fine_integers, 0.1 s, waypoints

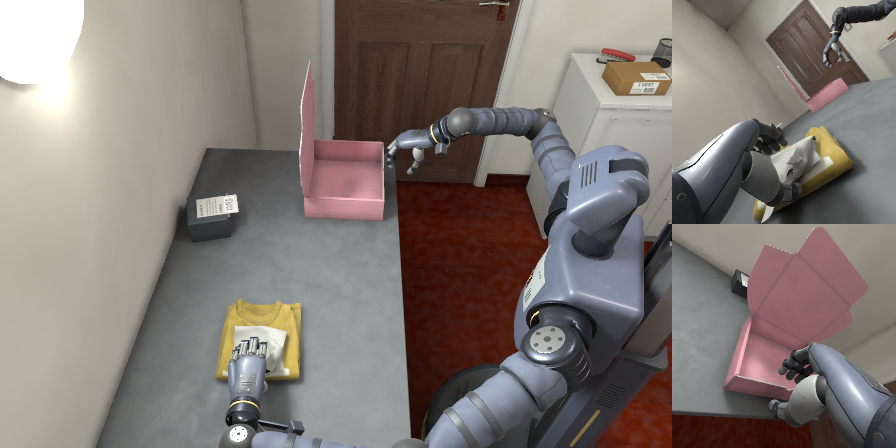R 524 -287 965, 17 0 -99, 98 1 17, 39, tips 15 20 124, 21 74 125, 4 74 125, -13 75 122, -28 76 109. L 628 365 858, 27 -61 -74, -30 68 -67, 58, tips 15 -10 125, 21 -83 125, 4 -83 125, -12 -84 122, -28 -86 110. Base. Camera 255 853 1879, 27 -66 -70, -92 -39 1
52431,-28704,96521,21220,21414,1876,3930,1459,1963,12434,2120,7386,12515,365,7402,12535,-1262,7485,12154,-2800,7630,10937,62836,36498,85833,-5756,27420,-10535,5779,1492,-1049,12450,2107,-8321,12530,409,-8335,12509,-1240,-8383,12158,-2785,-8559,10963,0,0,0

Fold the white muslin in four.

52435,-28645,96506,21101,21539,1981,3829,1474,1961,12436,2113,7305,12510,371,7323,12528,-1259,7469,12152,-2795,7649,10936,62771,36696,85714,-5758,27420,-10531,5168,1492,-1549,12450,2107,-7821,12530,409,-7835,12509,-1240,-7883,12158,-2785,-8259,10963,-21,0,-11
